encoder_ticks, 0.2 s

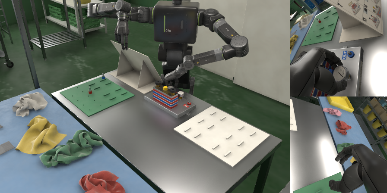R joints 110 68 -86 127 81 -79 51, 399 -239 385, 0 0 -100, 98 17 0, 50, tips 15 14 124, 24 79 126, 7 79 126, -10 40 66, -21 39 59. L joints 74 37 -107 115 71 -35 -10, 306 19 79, 0 0 -100, 0 100 0, 34, tips 14 -22 124, 24 -71 126, 6 -71 125, -10 -41 64, -21 -39 58. Torso joints 378. Base. Camera 1847 236 968, -83 -21 -52, -23 97 -2
3296,2825,1066,3498,2967,1149,2630,50,15,14,124,24,79,126,7,79,126,-10,40,66,-21,39,59,2885,2470,827,3356,2857,1649,1940,34,14,-22,124,24,-71,126,6,-71,125,-10,-41,64,-21,-39,58,378,0,0,2048

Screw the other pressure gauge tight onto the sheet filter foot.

3296,2825,1066,3498,2967,1149,2630,50,15,15,124,24,79,126,7,79,126,-10,41,66,-21,39,59,2889,2467,823,3351,2879,1651,1913,18,20,-63,107,22,-48,118,5,-50,117,-10,-41,61,-20,-39,56,378,0,0,2048
